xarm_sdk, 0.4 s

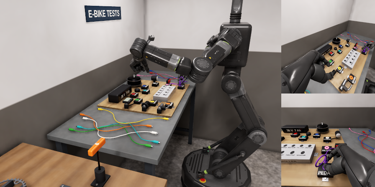R 340 -154 884, 22 56 -80, 96 -28 7, 1, tips 16 35 124, 16 58 126, 6 45 62, -10 43 56, -22 42 50. L 438 400 1112, -29 -49 -82, -87 50 0, 10, tips 15 -29 125, 15 -64 126, 6 -44 74, -10 -40 66, -21 -39 60. Base. Camera 21 1519 1421, 35 -87 -35, -93 -36 -2
right.set_servo_cartesian([340.0, -154.1, 883.8, 174.9, -36.9, 76.6])
right.set_gripper_position(9)
right.move_thumb(15.9, 35.4, 124.2)
right.move_index(15.8, 57.7, 125.7)
right.move_middle(6.3, 45.1, 62.2)
right.move_ring(-9.9, 43.1, 56.0)
right.move_little(-22.1, 42.3, 50.2)
left.set_servo_cartesian([438.0, 399.6, 1112.4, 179.7, -34.7, -119.8])
left.set_gripper_position(90)
left.move_thumb(14.9, -28.9, 124.6)
left.move_index(15.5, -64.3, 125.7)
left.move_middle(6.1, -43.8, 74.4)
left.move_ring(-10.0, -40.1, 66.3)
left.move_little(-21.3, -39.2, 59.7)
base.move(0.0, 0.0, 0.0)

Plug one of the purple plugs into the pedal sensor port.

right.set_servo_cartesian([337.2, -153.9, 881.3, 175.0, -36.8, 76.4])
right.set_gripper_position(2)
right.move_thumb(16.7, 58.6, 115.1)
right.move_index(19.8, 34.7, 115.6)
right.move_middle(6.3, 45.2, 62.2)
right.move_ring(-10.4, 43.0, 55.5)
right.move_little(-21.6, 42.1, 50.5)
left.set_servo_cartesian([438.1, 399.5, 1112.3, 179.6, -34.7, -119.7])
left.set_gripper_position(91)
left.move_index(14.9, -64.5, 125.8)
left.move_middle(6.1, -43.7, 74.4)
left.move_little(-20.6, -39.3, 59.2)
base.move(0.1, 0.2, 0.0)
